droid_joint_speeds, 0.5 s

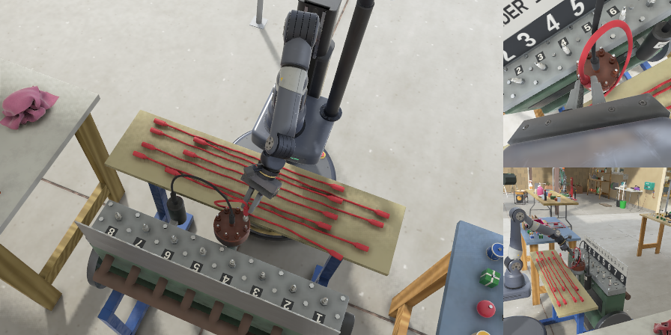R joints -12 13 103 -34 31 51, 534 32 142, 62 -16 -77, -26 -97 0, 16. Torso joints 375. Base. Camera 1100 217 1419, -47 -15 -87, -37 93 4

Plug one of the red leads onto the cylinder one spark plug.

[0.00, 0.03, 0.03, -0.06, -0.05, 0.07, 1.00, 0.000, 0.000, 0.000, 0.000]
